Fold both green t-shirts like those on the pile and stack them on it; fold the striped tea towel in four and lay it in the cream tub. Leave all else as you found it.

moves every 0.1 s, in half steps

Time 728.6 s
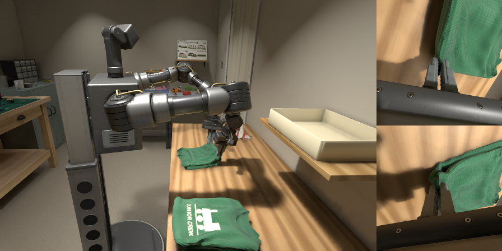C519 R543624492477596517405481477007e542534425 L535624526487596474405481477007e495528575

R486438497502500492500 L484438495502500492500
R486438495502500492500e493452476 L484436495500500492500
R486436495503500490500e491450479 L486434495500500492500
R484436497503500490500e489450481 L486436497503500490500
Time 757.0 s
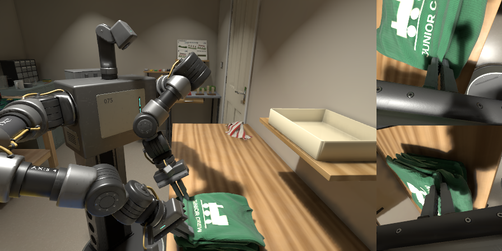C519 R505618362563572528426567494007e409541320 L501618397547587481412546493006e504514430

R492496500500502502517 L494498502497500510518
R488492501500500504500 L490496501499500512500
R488490501500500504510 L488494501499500512518
R486488499500500506500 L486492499499500512500
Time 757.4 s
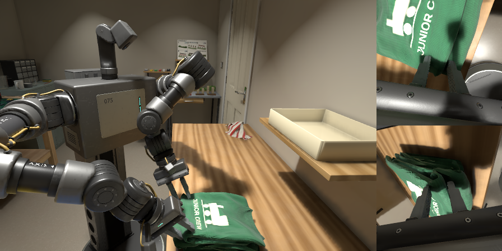C519 R503617362562574527425565494031e408540319 L500618397541589481409540493031e508513432

R482488499500500506500 L484492499497500514500
R480488499498500506500 L480492499499500516500
R478486499500500508505 L478490501499500518504
R482482499499500510500 L480484499499500516500
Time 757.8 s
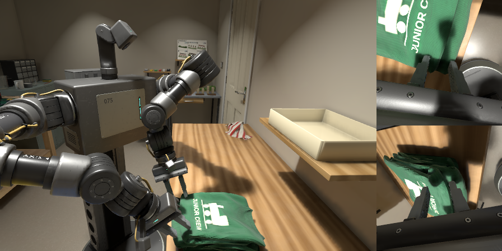C519 R499614362558577527421562494036e406537319 L496616397531593480405530492035e512511435

R486474499499500512500 L486476499497500514503
R492460502499500514500 L492460500499500510500
R496444500497500516504 L496446502500500508500
R498436502499502516500e517432519 L498434500500502506500
